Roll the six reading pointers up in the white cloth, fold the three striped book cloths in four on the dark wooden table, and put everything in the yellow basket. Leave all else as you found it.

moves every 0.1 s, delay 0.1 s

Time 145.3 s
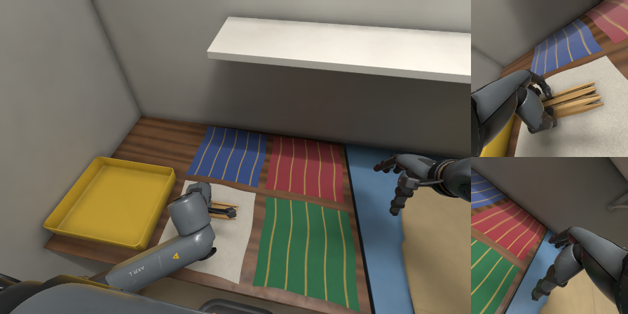C550 R591610319500600500519500598096t517487622i529606623m506607625r482607621e624527222 L476652326500600500513500401009t517472607i525437609m506456569r487459561e405612250 E511550

Lm500500503r500500503
Lr500500502
hold
hold
L500496500
L500492500
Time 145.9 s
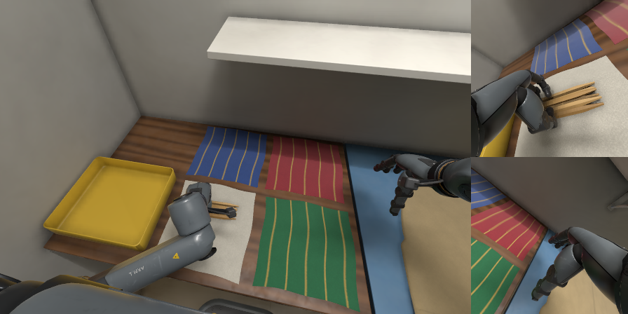C550 R591610319500600500519500598096t517487622i529606623m506607625r482607621e624527222 L476652326500600500513500401010t517472607i526435609m506457574r487460566e405612250 E511550

L500487500500501500500
L499483500499502500500
L498483501499503500500
L497486503500505500500
L494487505501506501500
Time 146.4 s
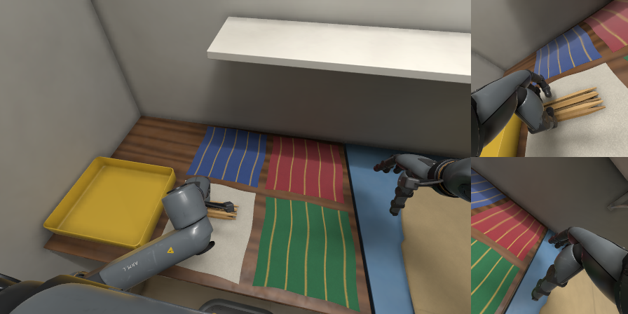C550 R591610319500600500519500598096t517487622i529606623m506607625r482607621e624527222 L476644327500600499509499400010t517472607i526435609m506457574r487460566e405611251 E511550

L491488508500506501500
L489489511500506500500
L487490513500506500500
L484492515500505500500
L482493517500505500500e485486504
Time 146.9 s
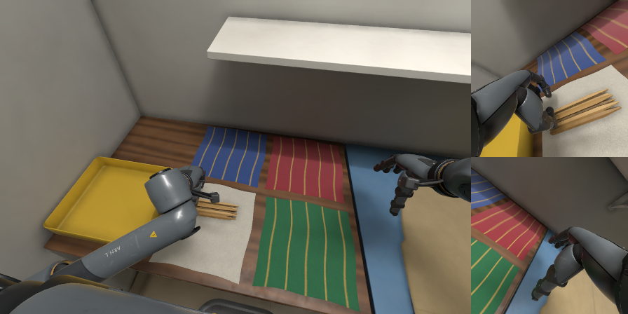C550 R591610319500600500519500598096t517487622i529606623m506607625r482607621e624527222 L470639332499600500498500400010t517472607i526435609m506457574r487460566e399607253 E511550

L481495518500505500500e485485504
L482496517501505500500e487487502
L485498513501504500500
L490499509
L495500505500501500500
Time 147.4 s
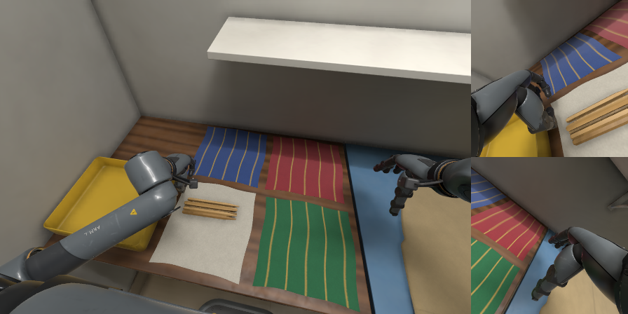C550 R591610319500600500519500598096t517487622i529606623m506607625r482607621e624527222 L461637341499600500490500400010t517472607i526435609m506457574r487460566e393600255 E511550

hold
hold
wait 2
L501500502 B498500500
L501500504 B496500500
L501500505 B495500500
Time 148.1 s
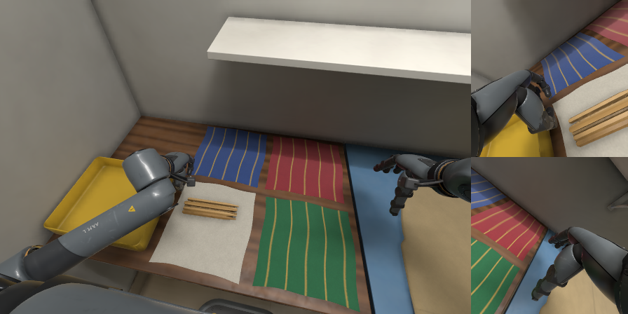C550 R591610319500600500519500598096t517487622i529606623m506607625r482607621e624527222 L460637342499600500489500401010t517472607i526435609m506457574r487460566e392600255 E511550

L501499506 B493500500
L502500508 B491500500
L502500509 B490500500
L502500511 B489500500
L503499513 B487500500
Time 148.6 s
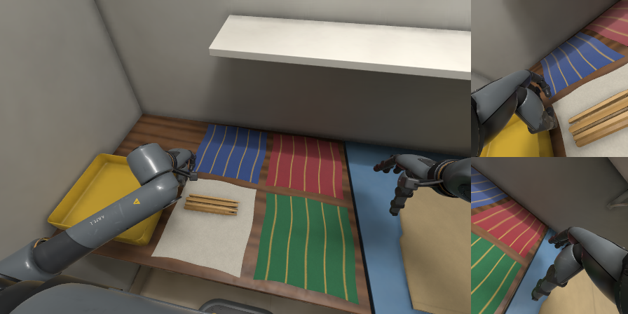C550 R591610319500600500519500598096t517487622i529606623m506607625r482607621e624527222 L461637346499600500489499401010t517472607i526435609m506457574r487460566e394601259 E511550

L503500514 B486500500
L503499514 B485500500
L503499515 B485500500
L503500515 B484500500
L503500516 B484500500
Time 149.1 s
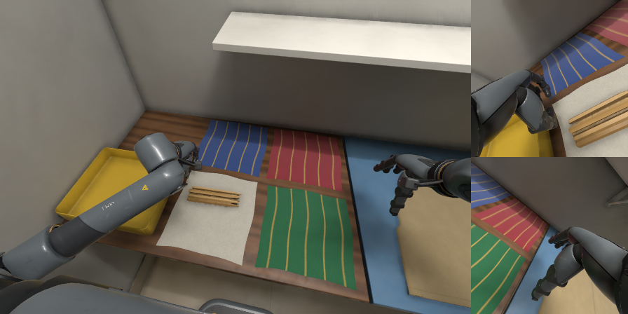C550 R591610319500600500519500598096t517487622i529606623m506607625r482607621e624527222 L462637354499600500489500401010t517472607i526435609m506457574r487460566e397602266 E511550

L503500516 B484500500
L503500515 B484500499
L504500515 B484500499
L504499515 B485500500
L503500514 B485500500
